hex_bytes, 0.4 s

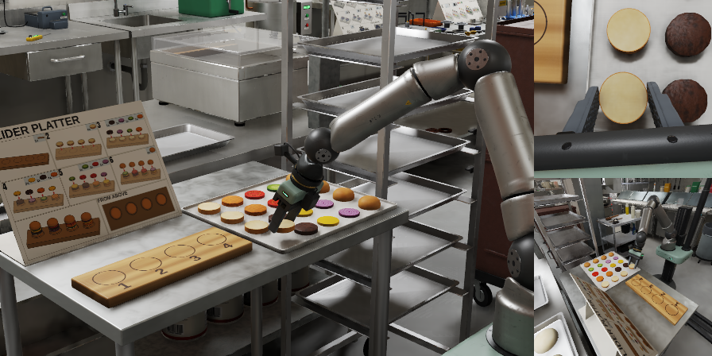R 32 677 1675, -37 88 29, 61 0 79, 52. Camera 725, 0 32 95, 100 0 0

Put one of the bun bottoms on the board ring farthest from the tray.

83A735815800800800884
